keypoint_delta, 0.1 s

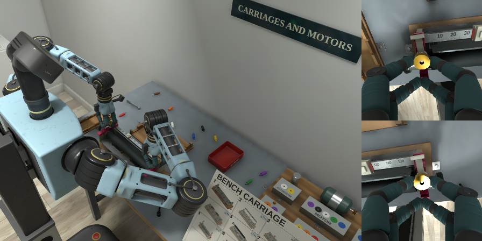R -82 928 791, -7 100 -6, 61 0 -79, 18, tips 19 -16 130, 19 17 131, -19 5 127, -19 -5 127. L -306 928 1016, -7 100 -5, 62 0 -79, 18, tips 18 17 130, 19 -17 131, -19 -6 127, -19 5 126. Base. Camera 1039, 2 66 75, 100 -3 0

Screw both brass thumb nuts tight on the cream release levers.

R498499504519501505473501519t500521491i500469484m500483489r500518490 L498500504473499520518499507t500481492i500531483m500517490r500483489 B500500500
